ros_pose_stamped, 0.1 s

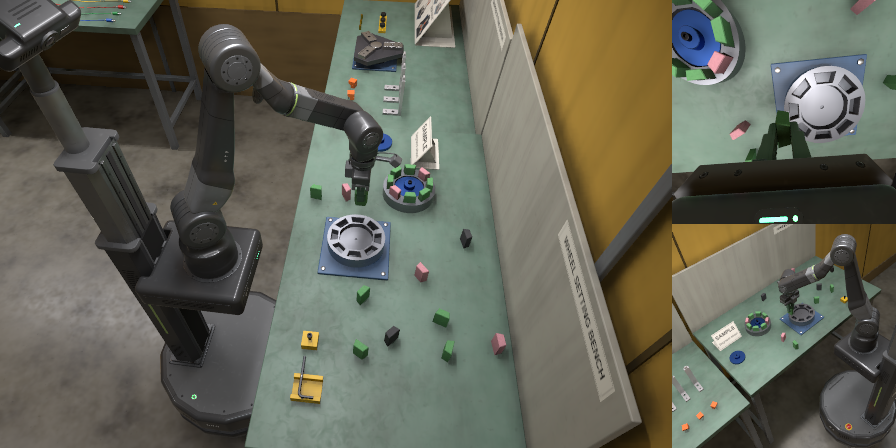R 463 185 1005, 1 1 -100, 2 -100 -1, 17. Base. Camera 508 -704 1949, -8 63 -77, 99 13 0
pose: {position: {x: 0.4627, y: 0.1849, z: 1.0047}, orientation: {x: -1.000, y: -0.008, z: -0.003, w: 0.003}}
gripper: {position: 0.0170}
base: {forward: 0.0000, left: 0.0000, turn_left: 0.000}

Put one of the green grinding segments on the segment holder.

pose: {position: {x: 0.4585, y: 0.1646, z: 0.9973}, orientation: {x: -1.000, y: -0.012, z: -0.002, w: 0.003}}
gripper: {position: 0.0002}
base: {forward: -0.0001, left: -0.0001, turn_left: 0.000}
